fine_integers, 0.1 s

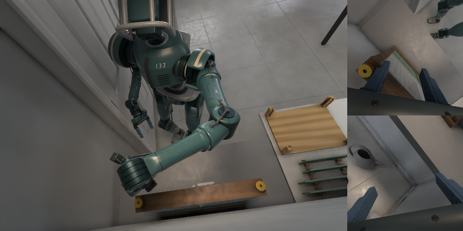R 292 -73 46, 42 60 -68, 83 5 56, 110. L 536 238 476, -5 -19 -98, -94 33 -1, 57. Base. Camera 539 448 1076, -36 -35 -87, -47 87 -16
29229,-7331,4607,-17460,-22499,-12412,11000,53559,23752,47647,17264,-24308,1871,5665,0,0,0

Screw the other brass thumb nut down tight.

29271,-7309,4617,-17468,-22506,-12405,11000,50001,23722,47733,18553,-22366,2772,5865,-10,11,1
